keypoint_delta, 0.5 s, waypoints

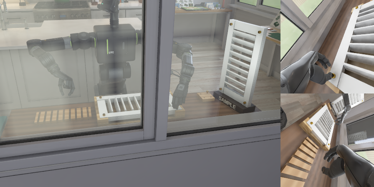R -427 711 1418, 2 91 -42, 100 0 5, 23, tips 15 28 125, 24 65 125, 6 66 126, -10 40 66, -22 39 59. L 230 793 1430, 0 100 -1, 45 1 89, 19, tips 14 -31 124, 24 -65 125, 6 -65 126, -10 -40 66, -22 -39 59. Base. Camera 1653, 1 45 89, 100 -1 0

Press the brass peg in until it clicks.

R501501498496500500505500501t499499500i500500500m500500500r500500500l501500499 L502497502503500510496501495t502507501i500499500m500500500r500500500l500500499 B500500500
